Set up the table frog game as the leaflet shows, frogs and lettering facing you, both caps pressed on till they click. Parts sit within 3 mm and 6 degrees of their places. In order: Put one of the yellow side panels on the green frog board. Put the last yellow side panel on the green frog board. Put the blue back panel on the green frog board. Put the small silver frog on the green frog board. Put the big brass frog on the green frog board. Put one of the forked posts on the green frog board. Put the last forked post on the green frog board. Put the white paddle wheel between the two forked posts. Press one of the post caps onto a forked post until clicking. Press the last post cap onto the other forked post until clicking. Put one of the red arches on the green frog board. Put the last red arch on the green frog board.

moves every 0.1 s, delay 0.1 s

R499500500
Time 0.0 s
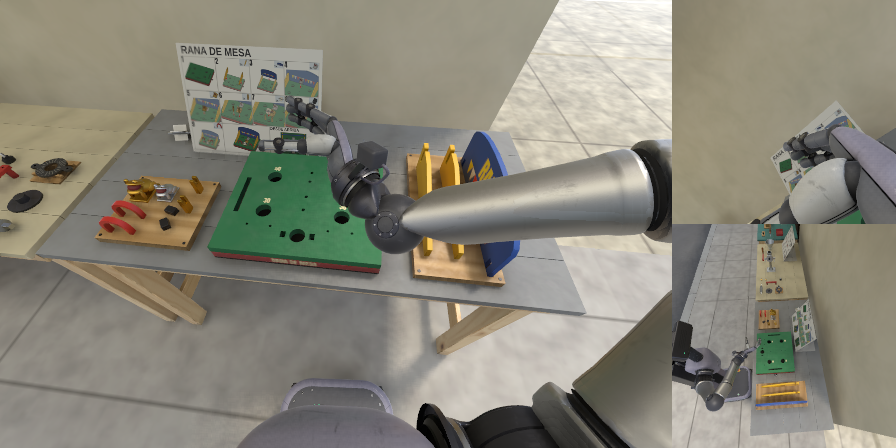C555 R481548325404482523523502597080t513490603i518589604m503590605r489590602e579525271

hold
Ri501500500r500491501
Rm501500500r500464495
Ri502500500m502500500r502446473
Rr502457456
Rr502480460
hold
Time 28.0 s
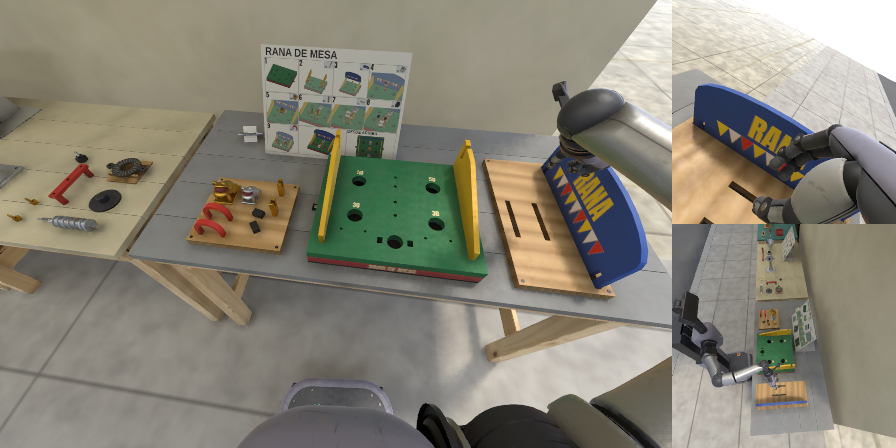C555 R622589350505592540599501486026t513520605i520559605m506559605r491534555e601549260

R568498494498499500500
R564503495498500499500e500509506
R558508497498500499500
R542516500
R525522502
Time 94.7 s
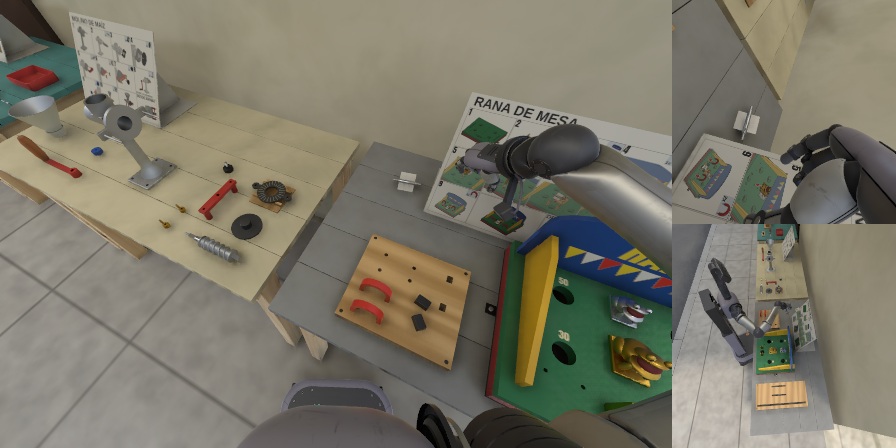C555 R569593346538589525443502582037t512506605i512574606m505537562r492533555e604559257

R474512539501525500500t501508500i501493500m500500499r500500499
R474513539501525500500t501512499i501489500m500500497r500500497
R475515538501525500500t500499500i500500499m500500501r500500501e464497551
R475517538501525500500i500504500r500500501
R476519538501525501500
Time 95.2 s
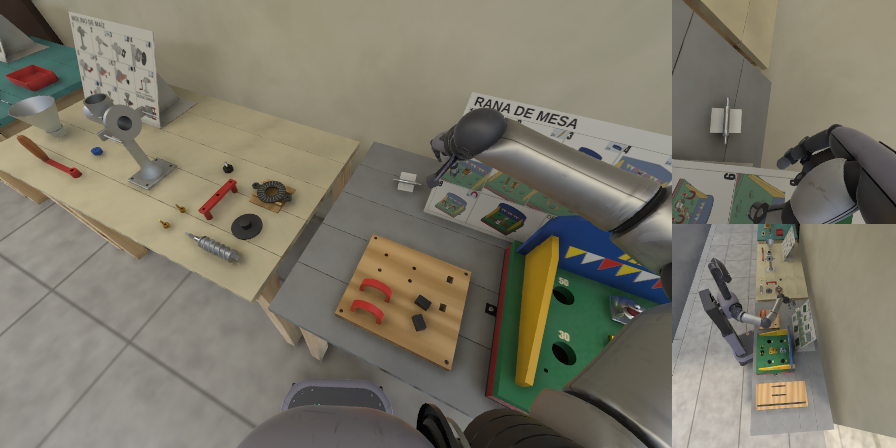C555 R559598361544589510474501597026t513513605i513568605m505537561r492533555e591556278

R476521538501524500500
R477524538501524500500t500498500
R479529538501524500500
R481535536501524500500
R485539529501520500500e446527527
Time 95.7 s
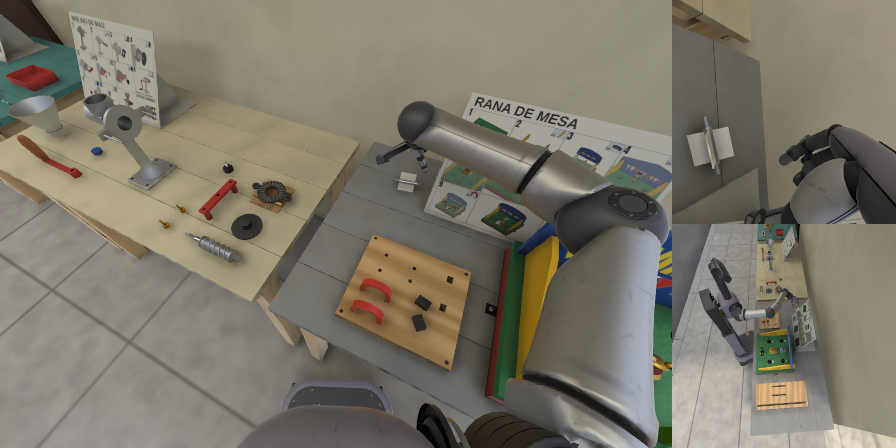C555 R551608376544590495508501600034t512508605i513572606m505537563r492533555e570560295

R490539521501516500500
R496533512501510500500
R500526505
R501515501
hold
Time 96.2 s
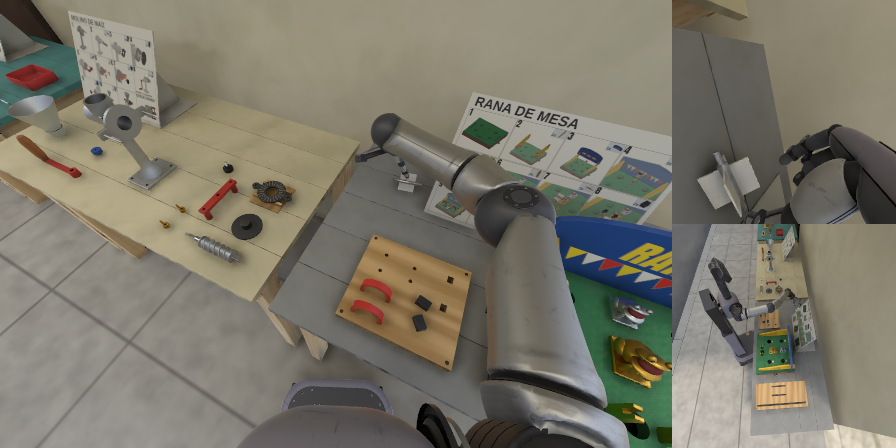C555 R548622383543590488526501597034t512507605i513572606m505537563r492533555e558568299

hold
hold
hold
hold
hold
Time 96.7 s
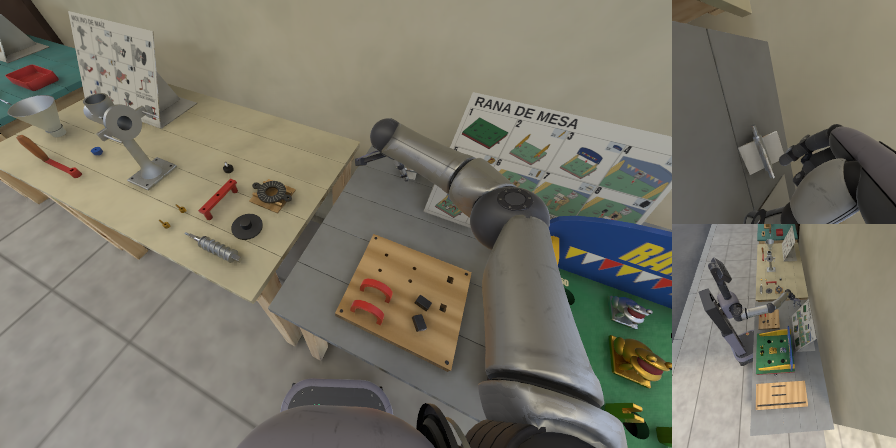C555 R548623383543590488526500597034t512507605i513572606m505537563r492533555e558568300

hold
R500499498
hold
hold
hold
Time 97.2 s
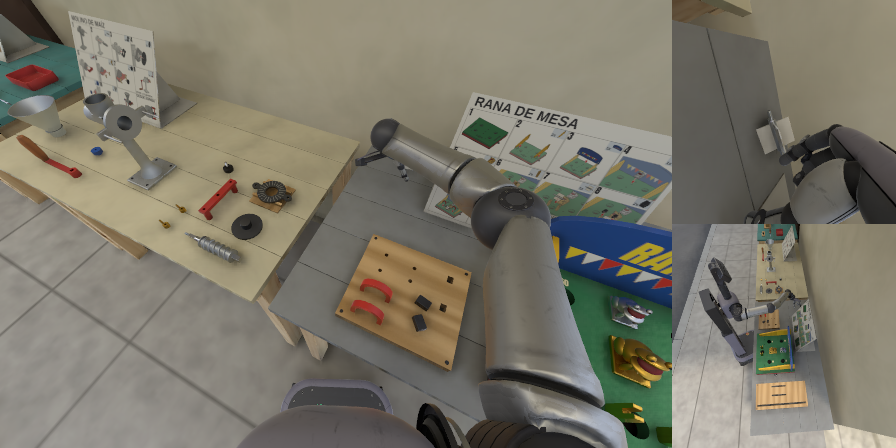C555 R548623383543590488526500597034t512507605i513572606m505537563r492533555e558568299

R499498499
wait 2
R497488500
R495476500
R495459500500501500500
R497447500e499478499
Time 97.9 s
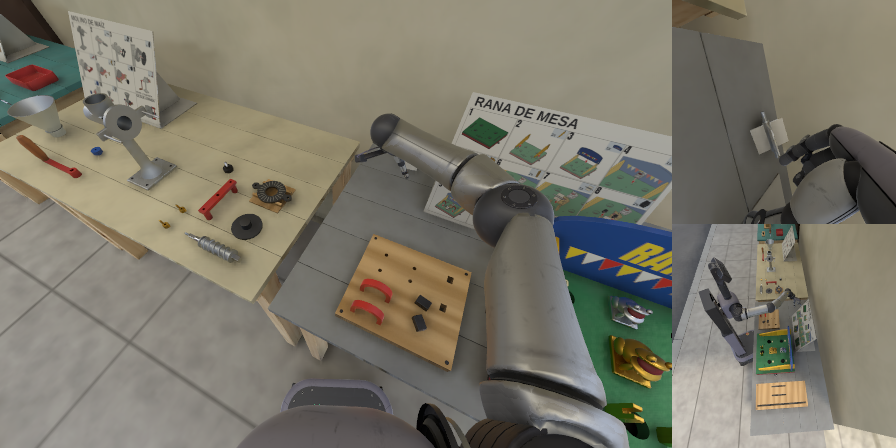C555 R547617383543590488526500597034t512507605i513572606m505537563r492533555e558565299

R503438499500502500500e501476498
R509435498
R518436496500503500500
R524438494
R529440493500503500500
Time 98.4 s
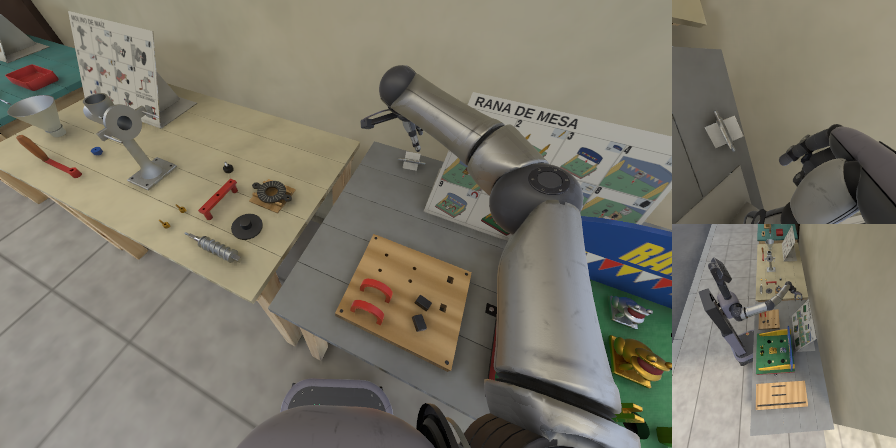C555 R552593383542590487529500596034t512507605i513572606m505537563r492533555e560555298

R531443492
R526452493500502500500e508483492
R519462494
R511476496
R505487498
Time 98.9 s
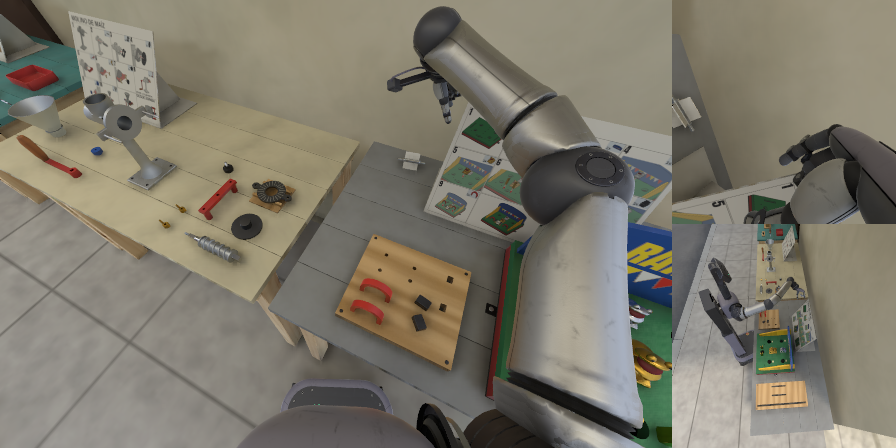C555 R561575381542590486531500595034t512507605i513572606m505537563r492533555e563547295

R501494499
hold
hold
hold
B500500501
B503505510
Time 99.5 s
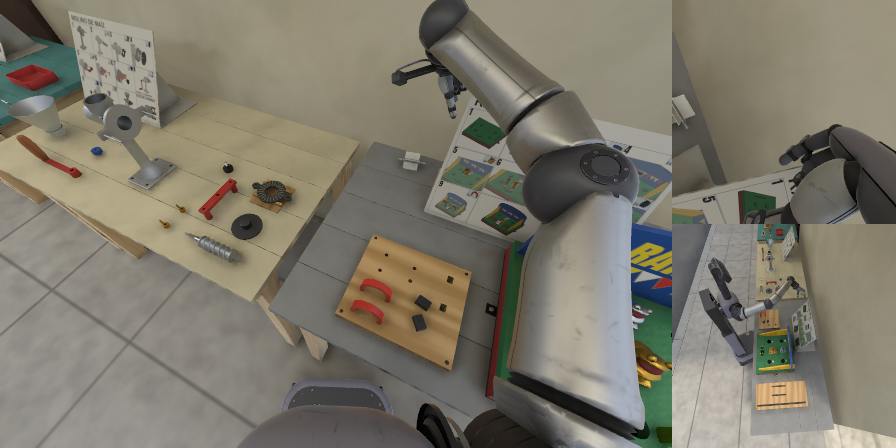C555 R562574381542590486531500595034t512507605i513572606m505537563r492533555e563547295

B508514527
B512523544
B515528556
B516530560
B515529557
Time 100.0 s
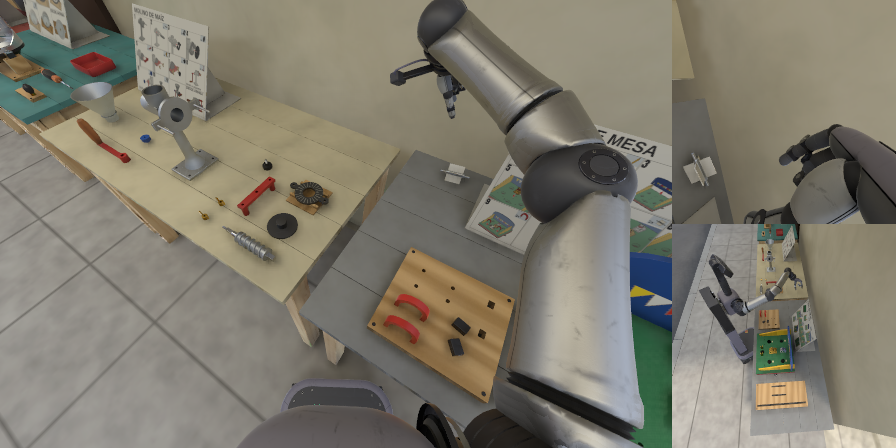C555 R562574381542590486531500595034t512507605i513572606m505537563r492533555e563547294

B512524546
B508515531
hold
hold
hold
